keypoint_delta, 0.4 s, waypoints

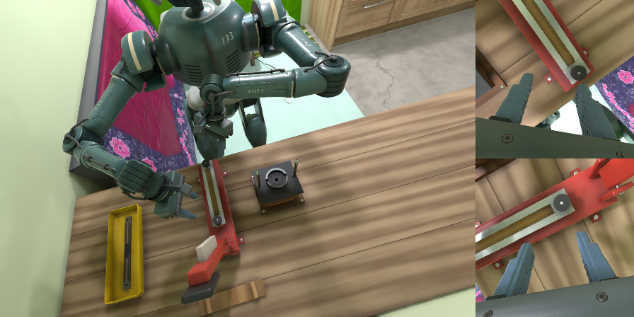R -215 625 226, 33 95 -1, 0 -1 -100, 50. L -159 613 406, -19 95 -27, -83 0 56, 50. Base. Camera 803, -11 85 51, 99 13 0

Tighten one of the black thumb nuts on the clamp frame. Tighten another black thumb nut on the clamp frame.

R422485514561469503560470503 L559474519468469451468469451 B500500500
